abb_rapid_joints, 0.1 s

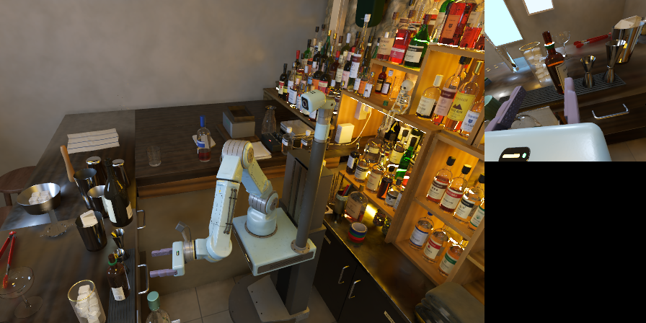R joints -33 28 17 114 -147 89 -64, 570 294 1191, 99 -15 0, -15 -99 1, 66. Torso joints 564. Camera 548 964 1901, -31 -81 -50, -94 34 3
MoveAbsJ [-32.6,28.1,16.5,113.6,-147.4,88.6,-63.9], vmax, fine, tool0;
g_MoveTo 65.6;
Set_torso [564.1];

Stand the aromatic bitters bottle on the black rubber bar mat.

Stop;
